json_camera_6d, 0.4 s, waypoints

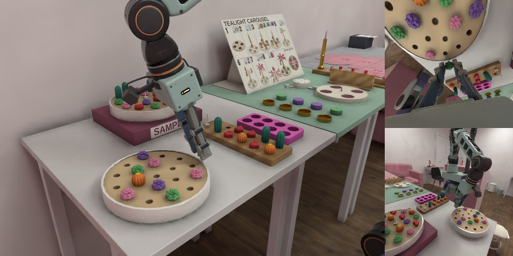R 14 39 650, 32 78 53, -48 -35 81, 25. Camera 377, -2 -91 -41
{"arm": {"position": [0.014, 0.039, 0.650], "rotation": [-0.819, 0.511, -0.261, -0.476, -0.352, 0.806], "gripper": 0.025}}

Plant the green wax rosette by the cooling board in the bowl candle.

{"arm": {"position": [-0.042, 0.034, 0.617], "rotation": [-0.964, 0.065, -0.260, -0.264, -0.395, 0.880], "gripper": 0.019}}
